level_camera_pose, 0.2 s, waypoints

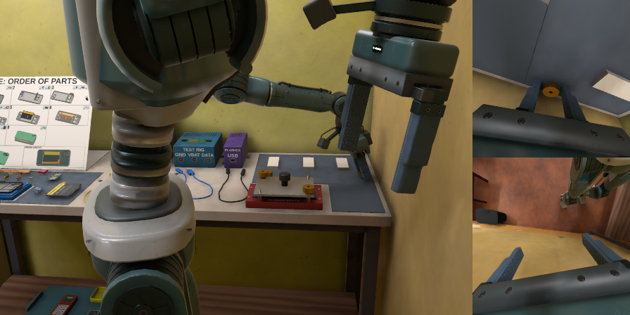R 136 162 456, -17 98 -2, -21 -2 98, 110. L 340 483 1231, 34 94 2, -6 0 100, 40. Base. Camera 500, -1 33 94, 100 3 0
R534541364483598498479498598110 L585621558534594502494500600040 B500500500

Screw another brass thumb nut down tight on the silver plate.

L585621558534594502494500600024
